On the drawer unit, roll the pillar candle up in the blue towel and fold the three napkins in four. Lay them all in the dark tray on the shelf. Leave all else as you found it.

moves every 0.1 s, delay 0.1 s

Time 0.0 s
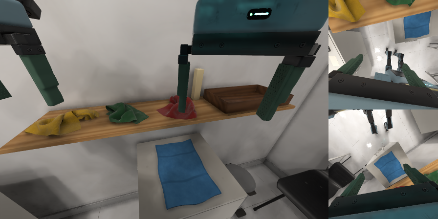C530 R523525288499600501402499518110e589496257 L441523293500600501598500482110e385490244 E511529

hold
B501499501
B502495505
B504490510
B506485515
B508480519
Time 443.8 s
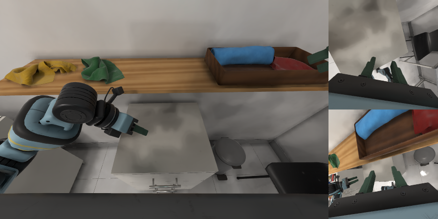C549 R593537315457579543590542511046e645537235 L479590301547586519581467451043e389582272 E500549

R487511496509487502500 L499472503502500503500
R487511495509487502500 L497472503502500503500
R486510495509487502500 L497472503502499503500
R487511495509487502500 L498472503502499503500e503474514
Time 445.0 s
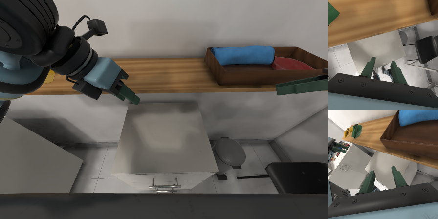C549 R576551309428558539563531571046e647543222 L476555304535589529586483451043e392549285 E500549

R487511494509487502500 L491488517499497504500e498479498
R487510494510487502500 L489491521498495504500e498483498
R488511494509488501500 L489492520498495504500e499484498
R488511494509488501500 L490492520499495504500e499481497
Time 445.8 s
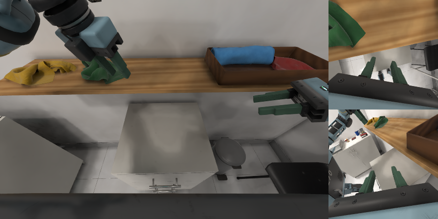C549 R565560303414545523530510595046e647544222 L467545320519594528593492463043e392531284 E500549

R487512493509488503500 L489492520499496504500e506485500
R485518494506492506500 L490498521498496504500e505488500
R482525495503495509500 L490504522497496503500e505492501
R481529495501497511500 L490508522496496502500
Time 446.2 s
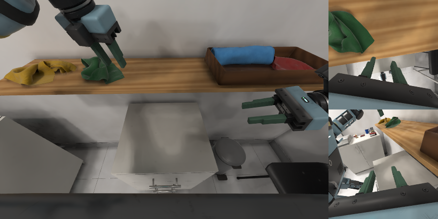C549 R558569300408536513514500599046e647545226 L462544330512596525595496470043e394524284 E500549

R481529496501498512500 L490508521496496502500
R481529496502498512500 L490508521496497503500
R481529495502498512500 L490508521496497503500
R481528495502498512500 L490507521496497502500e509495504
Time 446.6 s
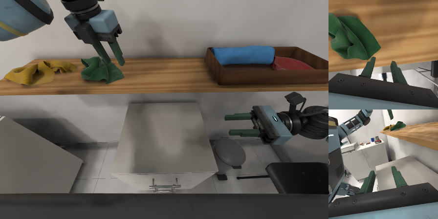C549 R551580298403521511511500599046e646548230 L458547338508598520596498474043e397525286 E500549

R482528495502498511500e494513522 L490507521496496502500e510491501
R482529496502498511500e493515524 L490507521496496503500e512493504
R483527496501498511500 L491507519496497503500
R489517497501499507500 L494505512
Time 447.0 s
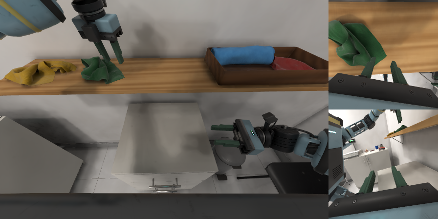C549 R542593296400504508508500600046e644554240 L453550347503599513598500479043e401523288 E500549

hold
hold
R500500500
L500501501500500500496
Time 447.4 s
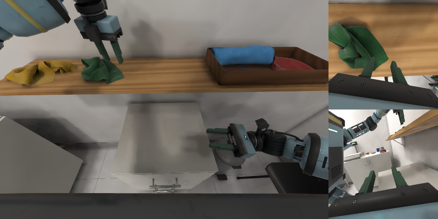C549 R541595296400500507507499600046e642558243 L452551349502599512598500480043e403523289 E500549

L500509501
L499517499500502500500
L498520498
L498520498500502500500
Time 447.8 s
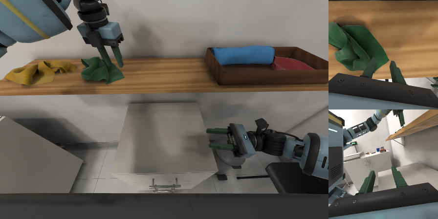C549 R540595296400500507507499600046e642558243 L452555349502599512598500478039e402525289 E500549

L499517499
L498514500500501500497
L497511500500500500497
L497511499
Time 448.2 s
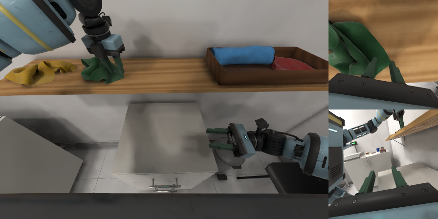C549 R540595296400500507507499600046e642558243 L451563348502599512597500477036e399530288 E500549

L499508500
L500504500
L500503500
L500503500
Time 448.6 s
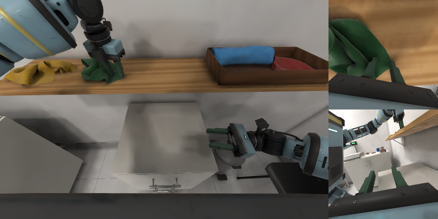C549 R541595296400500507507499600046e642558243 L451565348502599512597500477036e398531288 E500549

hold
R500500500
hold
hold
L500502500500500500494
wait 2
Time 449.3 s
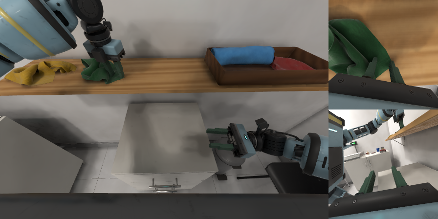C549 R541595296400500507507499600046e642558243 L451565348502599512597500477030e398531288 E500549

hold
L500503500500500500494
hold
hold
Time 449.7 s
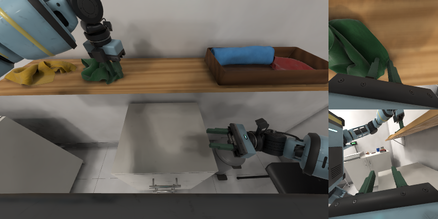C549 R541595296400500507507499600046e642558243 L451565348503599513597500477024e398531288 E500549

hold
L500503500499500500494
hold
hold
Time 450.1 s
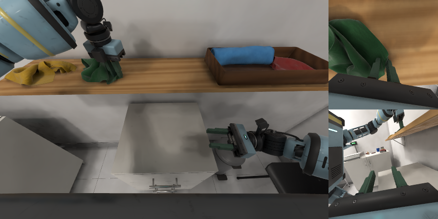C549 R541595296400500507507499600046e642558243 L451565348503599512597500477019e398531288 E500549

hold
L499502501500500500494
hold
L500502500
hold
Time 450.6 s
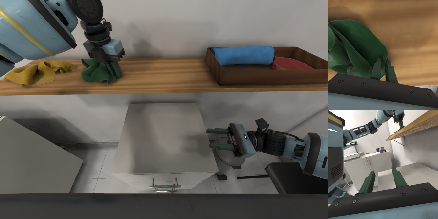C549 R541595296400500507507499600046e642558243 L451565348503599512597500477013e398531288 E500549

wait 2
L500503500500500500496
hold
L500502500500500500497
hold
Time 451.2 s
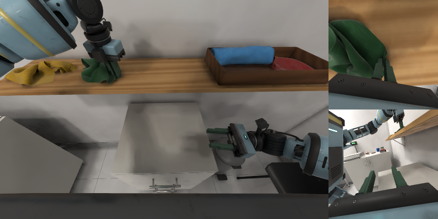C549 R541595296400500507507499600046e642558243 L451565348503599512597500477002e398531288 E500549

L499503501499500500506
hold
L500502500
Le499498499
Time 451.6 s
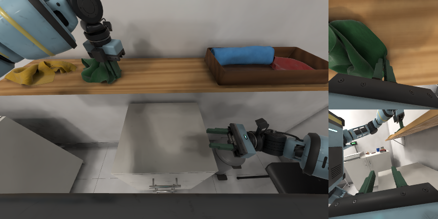C549 R541595296400500507507499600046e642558243 L451565348503599512597500477006e398532288 E500549

L500502500500500500497
hold
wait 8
L501498500
L502494500
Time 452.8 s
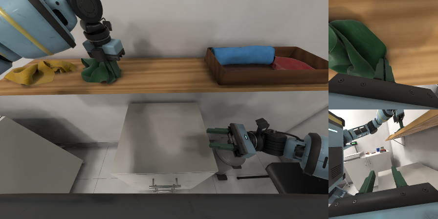C549 R541595295400500507507499600046e642558243 L451565348503599512597500477002e398531288 E500549

L502490500
L502488499
L504485498
L506482498
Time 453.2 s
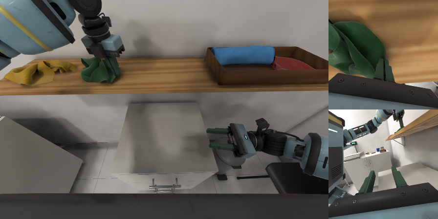C549 R541595295400500507507499600046e642558243 L451561348503599512597500477002e399529288 E500549

L507480498
L507482498
L504489499
L501496499
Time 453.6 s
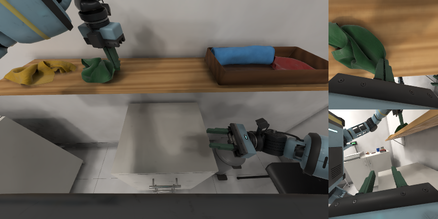C549 R541595295400500507507499600046e642558243 L454553347503599512597500477002e402525289 E500549

hold
hold
hold
L508490498502506500500
L515479496503511499500e508486500
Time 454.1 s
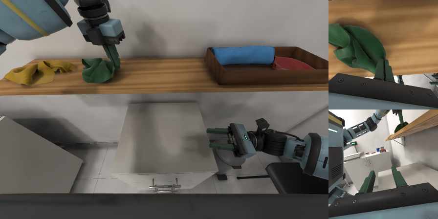C549 R541595295400500507507499600046e642558243 L455552347503599512597500476002e403524289 E500549

L519474495503513499500
L518475495503513500500
L517475495503512500500
L518475494503512499500
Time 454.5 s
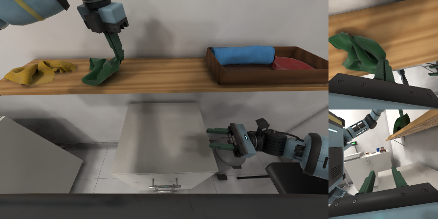C549 R541595295400500507507499600046e642558243 L463541345506599516591501458002e408518289 E500549

L518479492504514498500
L518484489505515498500
L517486488505515498500
L518486488505515498500
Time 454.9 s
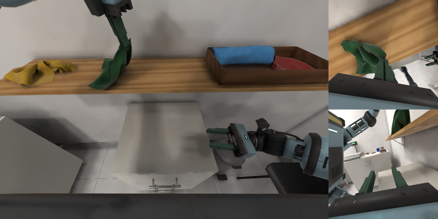C549 R541595295400500507507499600046e642558243 L469533342511597519582502443002e410515289 E500549

L518486488505515498500
L518485488504515498500
L518485488504515498500
L517487487504515498500e502494498
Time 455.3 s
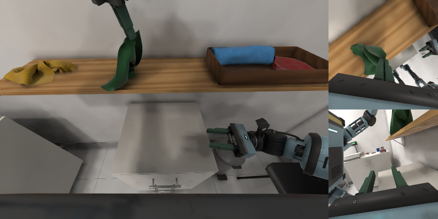C549 R541595295400500507507499600046e642558243 L477527337519596523567504426002e411514289 E500549

L513493483504513498500
L509499479503511498500
L506503477502511498500
L506503477502511498500
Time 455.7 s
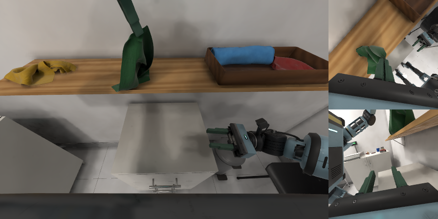C549 R541595295400500507507499600046e642558243 L484524328527593524550508413002e409514288 E500549

L506502477502511499500
L507502477502511499500
L507502476502511499500
L506503476502510499500
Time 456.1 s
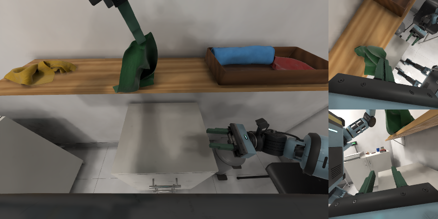C549 R541595295400500507507499600046e642558243 L486525320532592522537510407002e407515288 E500549

L506502477502510498500e494501498
L506502478502510499500
L503504481502508499500
L500508484501506499500
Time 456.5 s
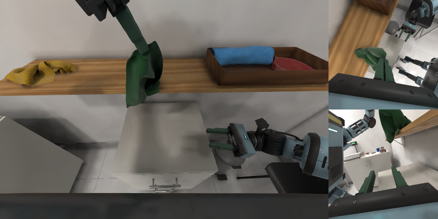C549 R541595296400500507507499600046e642558243 L489526310537591520522513403002e405517287 E500549

L498508486501505500500
R500500500 L497508487501505500500
L498508487500505500500
L498509486500504500500
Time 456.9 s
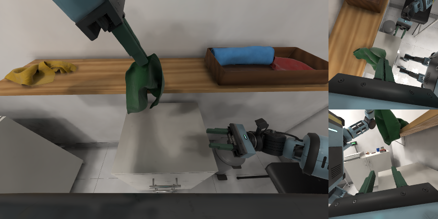C549 R541596296400500507507499600046e642558243 L489530303539590519514515402002e401520287 E500549

L498508486501504500500
L497508487501505499500
L497508487501505499500
L498508487501504500500
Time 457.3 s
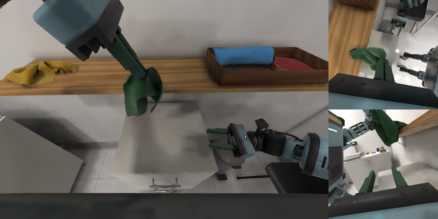C549 R541596296400500507507499600046e642558243 L488533297541590517508516402002e399522286 E500549

L498508486501504500500
L498508487501504500500
L499508490500503500500
L500508494
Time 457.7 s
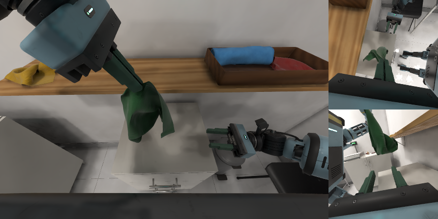C549 R541596296400500507507499600046e642558243 L487536292542589517502517402002e396524285 E500549

L500508496
L500508497
L500508497
L500507496e495500497
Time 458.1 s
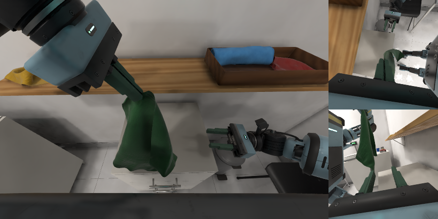C549 R541596296400500507507499600046e642558243 L487540289542589516501517401002e396526285 E500549

Le497499498
L500501499
hold
hold
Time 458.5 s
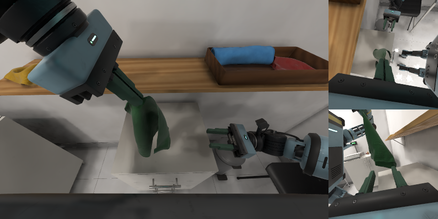C549 R541595295400500507507500600046e642558243 L487541288542589516501517401002e395526285 E500549

hold
hold
hold
Re500506496
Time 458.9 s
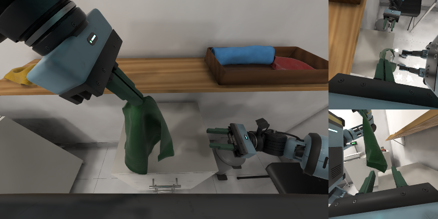C549 R541595295400500507507499600046e642558243 L487541288542589516501517401002e395526285 E500549

Re500510493
Re500511492
Re500510493
Re500510493
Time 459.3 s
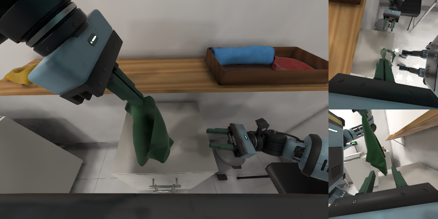C549 R541595295400500507507500600046e642563240 L487542288542589516501517401002e395526285 E500549

Re499510494
Re499511493
Re499511493
Re499512492
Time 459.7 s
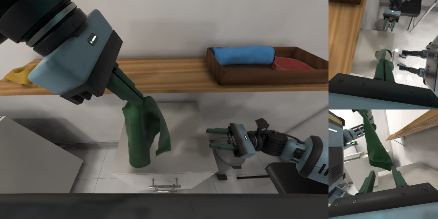C549 R541595295400500507507499600046e642567237 L487542288542589516501517401002e395526285 E500549

Re498512492
Re497513492
Re497514492
Re497515491
